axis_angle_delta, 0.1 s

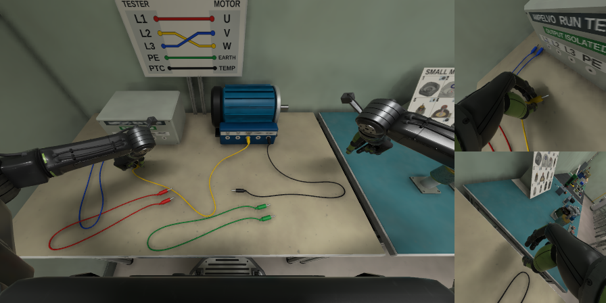R 456 -438 142, 7 2 -100, 30 -95 0, 21, tips 15 29 124, 24 65 125, 7 65 125, -10 40 66, -22 39 60. L 463 355 41, 7 2 -100, -14 -99 -3, 7, tips 15 -34 124, 24 -57 126, 6 -56 125, -10 -40 59, -21 -39 53. Base. Head 0 52. Camera 99 0 585, 62 0 -79, 0 -100 0

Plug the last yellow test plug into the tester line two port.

right position: 0.0 -0.1 0.0; rotation: 0.93 -0.33 -0.14 0.1; gripper: 2.1; thumb: 0.0 0.0 0.0; index: 0.0 0.0 0.0; middle: 0.0 0.0 0.0; ring: 0.0 0.1 -0.1; little: 0.0 0.0 0.0
left position: 0.8 0.9 2.2; rotation: -0.58 -0.72 0.37 4.2; gripper: 0.0; thumb: 0.1 -1.4 -0.4; index: -0.2 0.7 -0.2; middle: 0.0 0.6 -0.3; ring: 0.0 -0.1 -0.1; little: 0.0 -0.1 -0.1
base: 0.0 0.0 0.0
